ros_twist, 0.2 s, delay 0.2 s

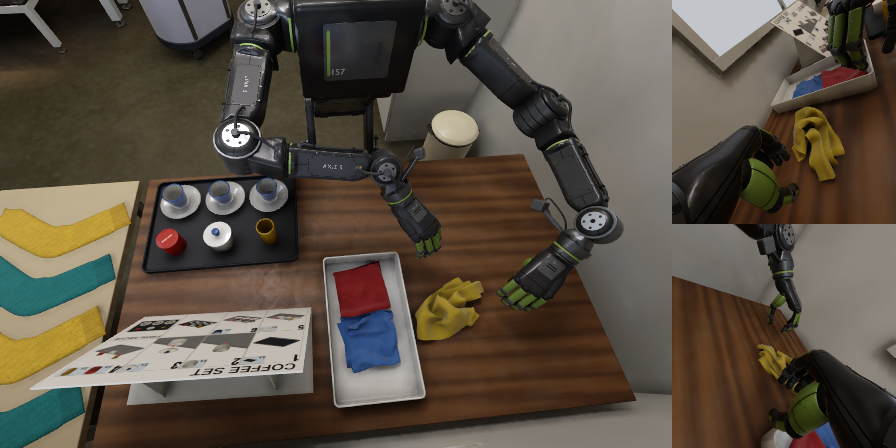R 501 119 116, 13 11 -99, 75 63 17, 36, tips 15 21 124, 21 72 126, 4 72 125, -12 73 122, -28 76 110. L 635 310 89, 9 -12 -99, -60 78 -15, 33, tips 15 -23 124, 21 -71 125, 4 -71 125, -12 -72 121, -28 -74 109. Base. Camera 780 -120 802, -44 5 -90, 10 100 1

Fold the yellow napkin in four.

right_twist: {linear: {x: 0.000, y: 0.000, z: 0.000}, angular: {x: 0.00, y: 0.00, z: 0.00}}
right_gripper: {position: 0.036}
right_thumb: {thumb_x: 0.000, thumb_y: 0.000, thumb_z: 0.000}
right_index: {index_x: 0.000, index_y: 0.000, index_z: 0.000}
right_middle: {middle_x: 0.000, middle_y: 0.000, middle_z: 0.000}
right_ring: {ring_x: 0.000, ring_y: 0.000, ring_z: 0.000}
right_little: {little_x: 0.000, little_y: 0.000, little_z: 0.000}
left_twist: {linear: {x: 0.015, y: -0.139, z: 0.001}, angular: {x: 0.06, y: 0.04, z: 0.27}}
left_gripper: {position: 0.040}
left_thumb: {thumb_x: 0.000, thumb_y: 0.008, thumb_z: 0.000}
left_index: {index_x: 0.000, index_y: 0.000, index_z: 0.000}
left_middle: {middle_x: 0.000, middle_y: -0.006, middle_z: 0.000}
left_ring: {ring_x: 0.000, ring_y: -0.011, ring_z: 0.000}
left_little: {little_x: 0.000, little_y: 0.000, little_z: 0.000}
cmd_vel: {linear: {x: 0.000, y: 0.000}, angular: {z: 0.00}}
